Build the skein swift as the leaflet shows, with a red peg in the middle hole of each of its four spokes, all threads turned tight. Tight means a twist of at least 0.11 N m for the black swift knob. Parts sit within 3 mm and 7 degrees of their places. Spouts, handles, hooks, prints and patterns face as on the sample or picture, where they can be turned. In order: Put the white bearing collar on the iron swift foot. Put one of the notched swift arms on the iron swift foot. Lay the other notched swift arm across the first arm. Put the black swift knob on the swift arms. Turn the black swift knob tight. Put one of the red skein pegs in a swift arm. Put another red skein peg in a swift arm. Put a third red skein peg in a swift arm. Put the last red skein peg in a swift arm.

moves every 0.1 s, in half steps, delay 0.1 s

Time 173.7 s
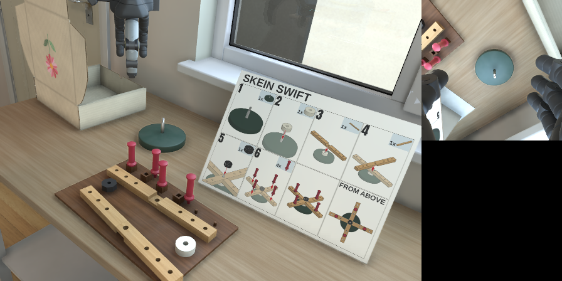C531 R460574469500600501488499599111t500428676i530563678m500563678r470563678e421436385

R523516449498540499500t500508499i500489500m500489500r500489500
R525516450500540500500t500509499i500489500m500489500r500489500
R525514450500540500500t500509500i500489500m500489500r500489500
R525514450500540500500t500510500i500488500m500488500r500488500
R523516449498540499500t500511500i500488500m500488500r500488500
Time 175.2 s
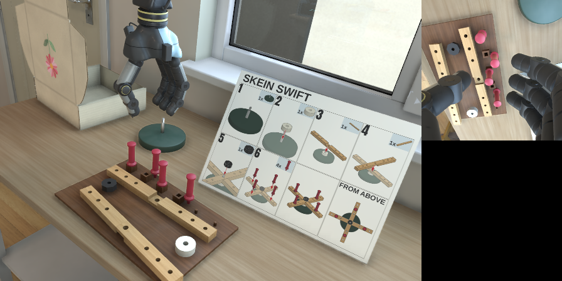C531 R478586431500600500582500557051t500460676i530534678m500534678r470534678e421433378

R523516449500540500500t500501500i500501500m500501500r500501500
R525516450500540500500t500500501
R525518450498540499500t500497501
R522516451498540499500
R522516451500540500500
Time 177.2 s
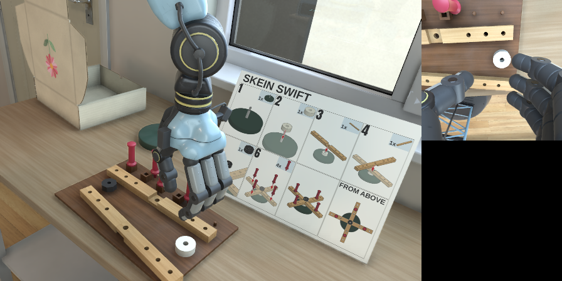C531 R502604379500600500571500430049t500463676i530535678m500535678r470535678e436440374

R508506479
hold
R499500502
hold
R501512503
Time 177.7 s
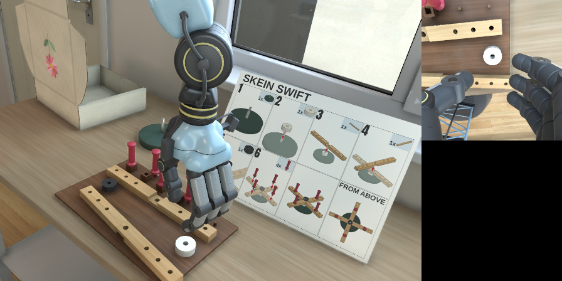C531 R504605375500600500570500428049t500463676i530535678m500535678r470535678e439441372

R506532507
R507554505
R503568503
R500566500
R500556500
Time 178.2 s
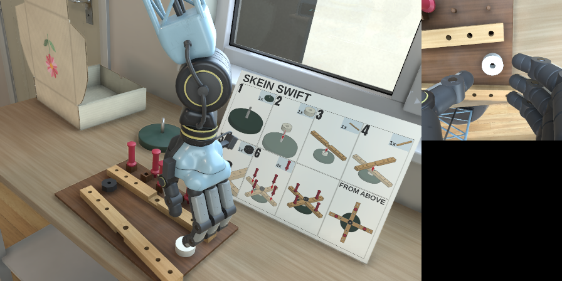C531 R505616376499600500570500428049t500463676i530535678m500535678r470535678e446447374

R500536500
R500516500
hold
hold
hold
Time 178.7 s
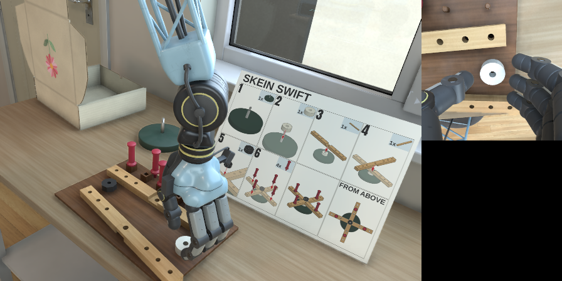C531 R505623376500600500570500428049t500463676i530535678m500535678r470535678e452452375

R500502500
R501512498
R500524496
R500530496
R499528497
R500516500
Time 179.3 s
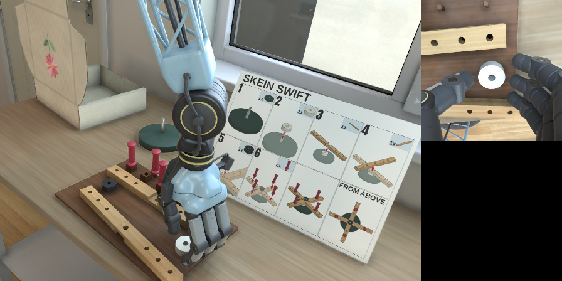C531 R505627375500600500570500428049t500463676i530535678m500535678r470535678e456455375

hold
hold
R499502502t500502500i500499500m500499500r500499500
R497504501500502500500t500505500i500495500m500495500r500495500
Rt500508500i500492500m500492500r500492500
R498504499500500500500t500501500i500500501m500500501r500501500
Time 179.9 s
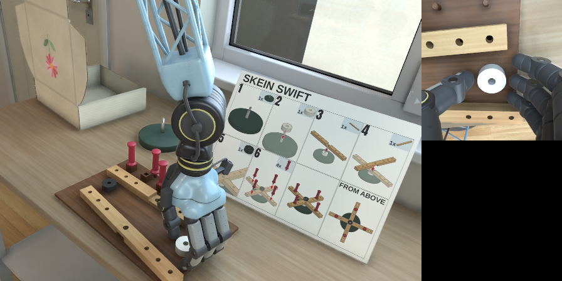C531 R505629375500600500569500428047t500464676i530534678m500534678r470534678e456456375

R500504500t500512497i500495499m500495499r500495499
Rt500523492i500490497m500490497r500489497
Rt500530489i500485496m500485496r500484496
Rt500525491m500484496
Ri500492498m500478494r500492498
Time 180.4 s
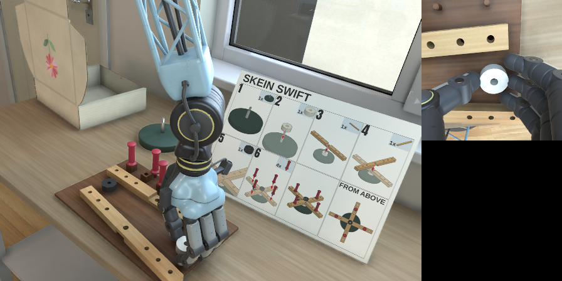C531 R505629375500600500569500428033t500477673i530519675m500533678r470519675e456455375

Rt500519493i500495499m500479495
R501500498t500515495i500498500m500481496r500499500
R501482498t500512496i500500501m500482496r500502501
R499462502t500510497i500502501m500482496r500503502
R494438521500502500500t500506499i500503501m500483497r500504502
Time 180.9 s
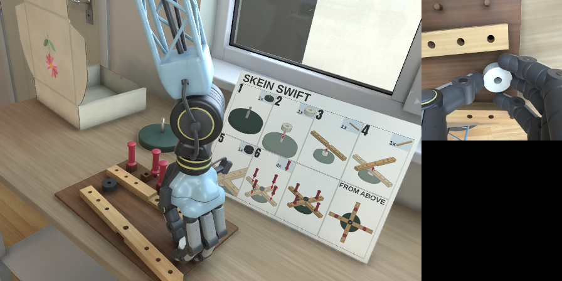C531 R505628375500600500569500428033t500479673i530517675m500535679r470514674e455455375

R487430546500504500500t500504499i500504501m500485497r500504502
R483430575500508500500t500503499i500504501m500486497r500504501
R478438590499510502500t500502499i500503501m500488497r500504501
R476444600499512502500t500501500i500503501r500504501
R475448604500514500500m500487497
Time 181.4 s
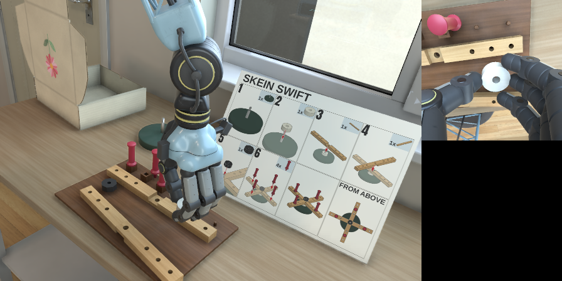C531 R501611388500600500565500424034t500475675i530521676m500533679r470520676e440445382

R475450604500514500500t500505499i500501500m500486497r500501500
R475452602500512500500t500507498i500499500r500499500
R475456604500512500500t500508498i500498500r500498500
R475458604500514500500
R473460607500514500500e458498533
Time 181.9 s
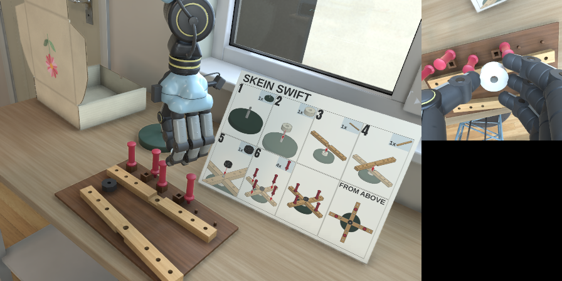C531 R495599415500600500556500417034t500473676i530522677m500530679r470521677e424441394

R476462606500512500500t500507498m500490497
R475464608500512500500t500505499i500501500m500490498r500501500
R474468610500512500500t500504499i500502500m500491498r500502500
R474474612500512500500t500503499
R476478611502512501500
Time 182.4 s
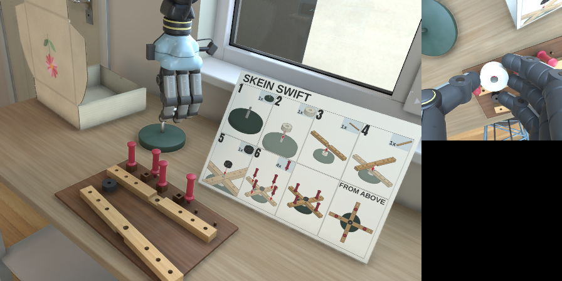C531 R488589443500600500546499411034t500473676i530522677m500530679r470521677e414442403

R476482611502514501500t500504499m500489497
R474486610502514501500t500506498r500499500
R473500607500512500500t500508498i500499500m500489497
R474514599500510500500
R483532570r500499500
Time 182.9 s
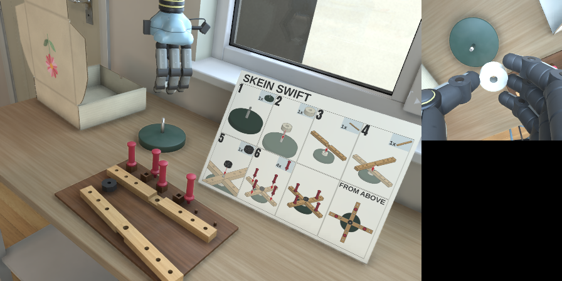C531 R482585471500600499535500406034t500472676i530523677m500530679r470522677e407449416

R491542537503502499500
R498530512t500507498m500491498
Rt500506498r500501500
R501500498t500505499i500501500
hold
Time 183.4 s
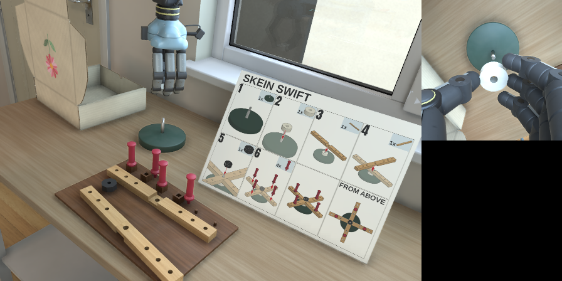C531 R479592481500600500533500405034t500473676i530522677m500530679r470521677e407455423

hold
Rm500490497
R501504498
R498516499
R498530499498500499500
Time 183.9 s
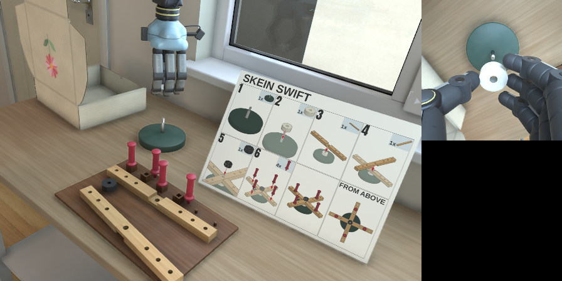C531 R479592481500600500533500406034t500472676i530523677m500530678r470522677e407455423

R496544499496500499500
R498554499496500499500
R498560499
R498558499499500497500
R498554499
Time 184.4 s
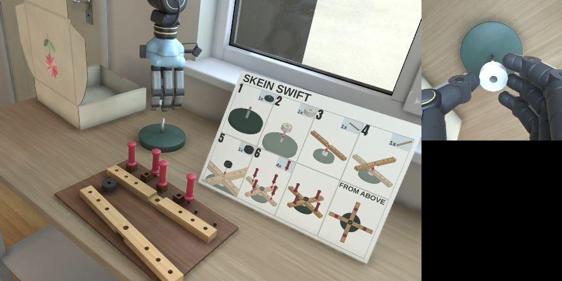C531 R479605481501600498533498406034t500472676i530523677m500529678r470522677e409461428

R498544499
R500534500
R500520500
hold
R500500500
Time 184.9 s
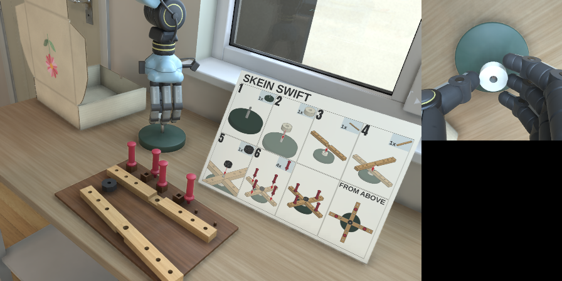C531 R479614481502600497533497406034t500472676i530523677m500529678r470522677e411466432

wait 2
R501502498
R501506498
R501508498502500501500
R500510500
R501510498
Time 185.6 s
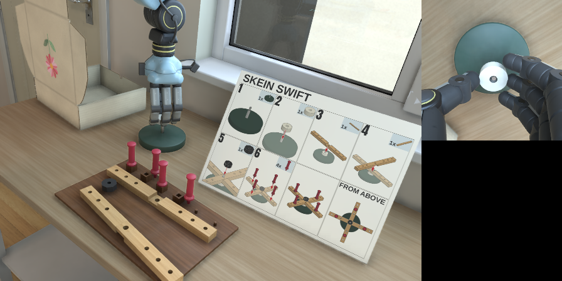C531 R479616481502600498533498406034t500472676i530523677m500529678r470522677e412467432

R501512498
R501510498
R501510498502500501500
R500510500
R500512500
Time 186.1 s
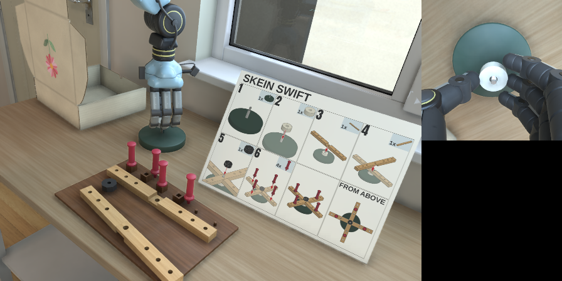C531 R479618481501600499533498406034t500472676i530523677m500529678r470522677e413468432

R500510500
R500510500
R500510500
R498510499
R500510500
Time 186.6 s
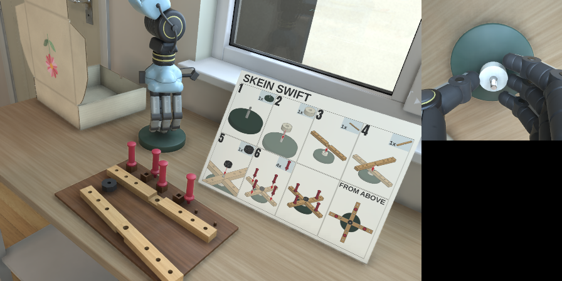C531 R479621481501600499533499406034t500472676i530523677m500529678r470522677e414470433

R500510500
R500510500
R500510500
R501508498
hold
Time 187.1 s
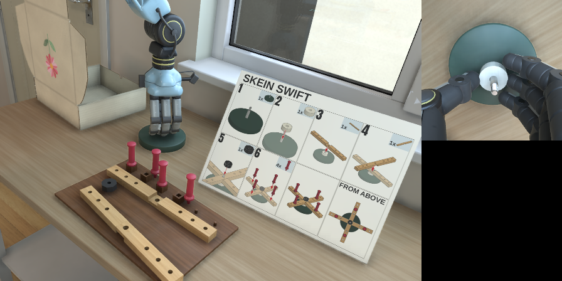C531 R479624481501600499533499406034t500472676i530523677m500529678r470522677e415471434

R500500500
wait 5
Rt500504499m500493498
Rt500501500m500498500
Rt500499500m500501500
R501498498i500501500r500501500
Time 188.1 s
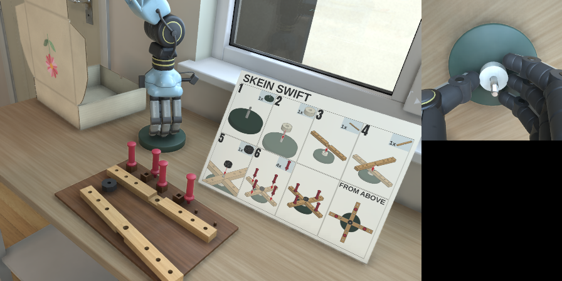C531 R479624481501600499533499406035t500472676i530523677m500530679r470522677e415471434

Rt500499500i500502500m500501500r500502500
R500496500t500499500
R500480500t500496500i500504500m500503500r500504500
R501458498500502500500t500492500i500508501m500506500r500509501
R504432482500508500500i500510501m500507500r500511501
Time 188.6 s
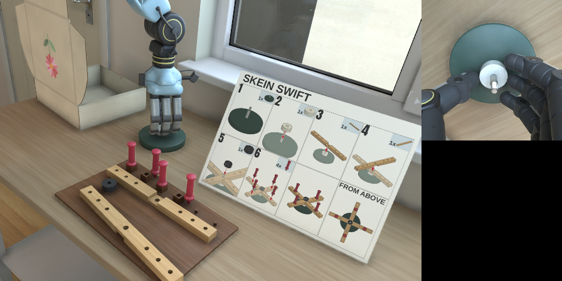C531 R479621481501600499533499405041t500469676i530526677m500533679r470525677e414470433

R508420462500514500500m500504500
R517430432500526500500m500500499
R526448407500534500500m500498499
R532470390499540502500
R533480387499540502500i500501500r500501500
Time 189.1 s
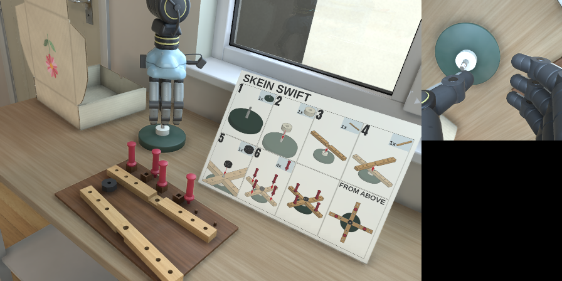C531 R483605465501600500513499401050t500463676i530534678m500536678r470534678e410458424

R535490387500540500500
R536492390500540500500
R537494388499540502500
R540496387499540502500
R540498387498538499500
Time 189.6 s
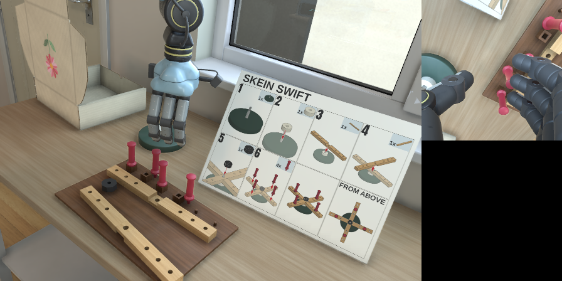C531 R493603433500600500473500404050t500463676i530535678m500536678r470535678e417450412

R539498389498538499500
R539500389500540500500
R541504389500538500500
R540516391500530500500
R538530397500520500500
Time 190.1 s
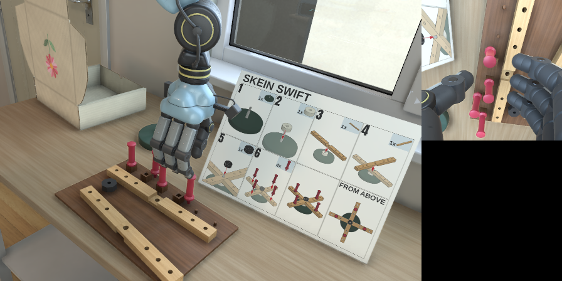C531 R502603408500600500445501416050t500463676i530535678m500536678r470535678e424449406

R532556414499512502500
R523576438
R511578470498500499500
R502564488
R498536499
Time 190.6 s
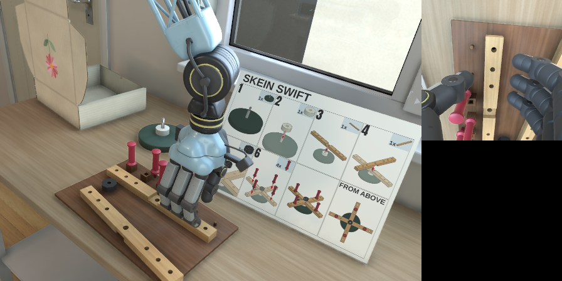C531 R508619391499600500439500420050t500463676i530535678m500536678r470535678e440456401

R499514502
hold
hold
R499512497500502500500t500505499i500497500m500497500r500497500
R499526497i500496500m500495500r500495500
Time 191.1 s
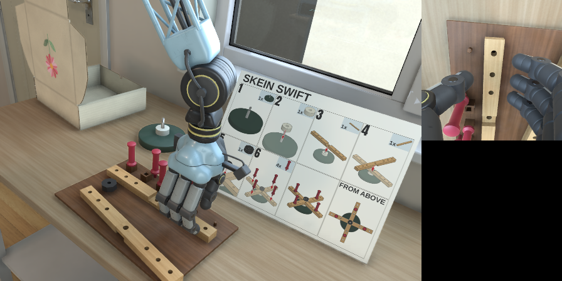C531 R508622392500600500440500420050t500463676i530535678m500536678r470535678e442459402

R499532497i500496500
R500526500i500499500m500499500r500499500
R500516500t500510498i500496499m500496499r500496499
R500506500t500500501i500501500m500500501r500500501
Rt500506499i500497500m500496500r500496500
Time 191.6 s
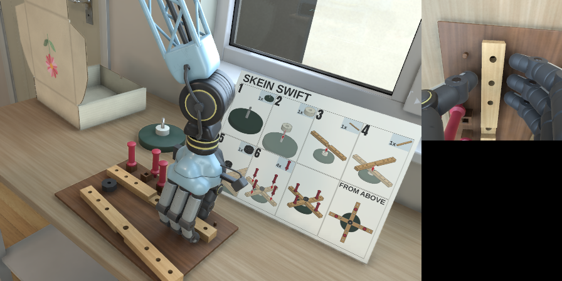C531 R508629391500600500439500421036t500471675i530530677m500530678r470530678e446463403

Rt500497501i500500501m500500501r500501501
Rt500501501m500498500r500498500
R500500500500502500500t500503501i500497501m500496500r500496500
Rt500508500i500493500m500492500r500492500
Rt500511500i500490500m500490500r500490500
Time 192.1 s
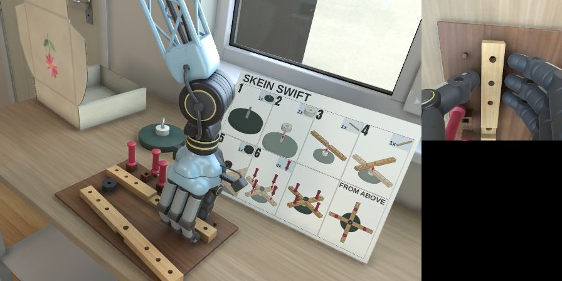C531 R508628391500600500438500421030t500473676i530527679m500526678r470526678e446463403

Rt500506500i500489500m500489500r500489500
Rt500500499i500494500m500499500r500500499
Rt500512495i500495497m500494497r500494497
Rt500524490i500492496m500490496r500490496
Rt500533485i500487494m500485494r500484494
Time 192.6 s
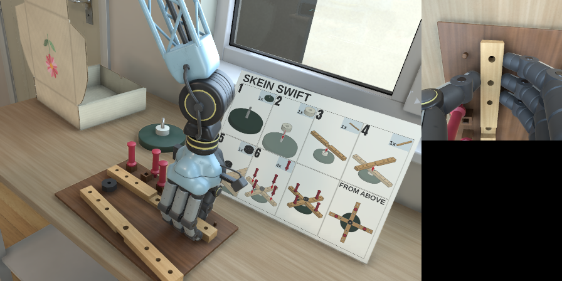C531 R508629391500600500438500421023t500476676i530522678m500522678r470522678e446463403

Rt500531486
Rt500529486i500485494m500484494
R500496500
R500478500
R500456500
R499428504500492500500
